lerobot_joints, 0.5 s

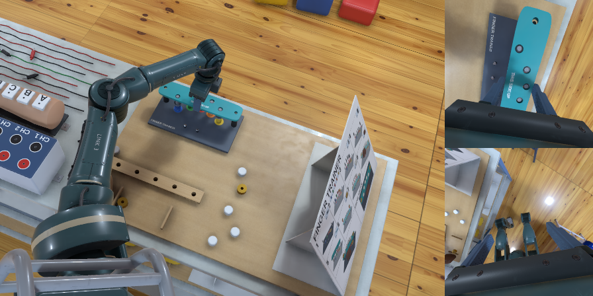R joints 118 37 -87 117 -61 97 -98, 335 -109 328, 0 0 -100, 0 -100 0, 110. L joints 82 74 -92 56 -91 83 -57, 415 649 96, -7 7 -100, 64 77 1, 56. Torso joints 353. Base. Camera 150 -115 1217, 21 45 -87, 95 -31 7
{"right_j1.pos": 117.9, "right_j2.pos": 37.3, "right_j3.pos": -87.1, "right_j4.pos": 117.2, "right_j5.pos": -61.0, "right_j6.pos": 96.9, "right_j7.pos": -97.6, "right_grip.pos": 100, "left_j1.pos": 81.9, "left_j2.pos": 73.8, "left_j3.pos": -92.3, "left_j4.pos": 55.5, "left_j5.pos": -91.1, "left_j6.pos": 82.7, "left_j7.pos": -57.3, "left_grip.pos": 51, "t1.pos": 353.0, "forward.pos": 0.0, "left.pos": 0.0, "turn_left.pos": 0.0}

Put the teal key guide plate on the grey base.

{"right_j1.pos": 117.9, "right_j2.pos": 37.3, "right_j3.pos": -87.1, "right_j4.pos": 117.2, "right_j5.pos": -61.0, "right_j6.pos": 96.8, "right_j7.pos": -97.6, "right_grip.pos": 100, "left_j1.pos": 79.7, "left_j2.pos": 73.4, "left_j3.pos": -92.6, "left_j4.pos": 54.9, "left_j5.pos": -90.3, "left_j6.pos": 80.4, "left_j7.pos": -57.4, "left_grip.pos": 41, "t1.pos": 353.0, "forward.pos": 0.0, "left.pos": -0.1, "turn_left.pos": 0.0}
